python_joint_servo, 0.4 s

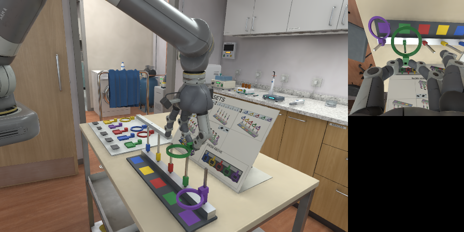R joints 65 36 14 86 -21 66 -145, 434 -502 183, 11 2 -99, 28 96 5, 9, tips 0 -18 174, 30 94 177, 0 14 176, -30 99 175. Torso joints 785. Base. Camera -36 -833 431, 72 63 -29, 67 -74 5
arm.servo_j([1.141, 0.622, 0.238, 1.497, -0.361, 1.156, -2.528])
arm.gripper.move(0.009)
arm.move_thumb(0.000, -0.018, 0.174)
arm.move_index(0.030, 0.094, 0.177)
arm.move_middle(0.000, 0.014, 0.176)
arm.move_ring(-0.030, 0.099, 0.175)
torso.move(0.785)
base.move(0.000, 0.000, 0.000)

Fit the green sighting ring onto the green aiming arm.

arm.servo_j([1.152, 0.605, 0.236, 1.534, -0.361, 1.134, -2.534])
arm.gripper.move(0.000)
arm.move_thumb(0.000, 0.000, 0.166)
arm.move_middle(0.000, -0.015, 0.161)
arm.move_ring(-0.030, 0.100, 0.174)
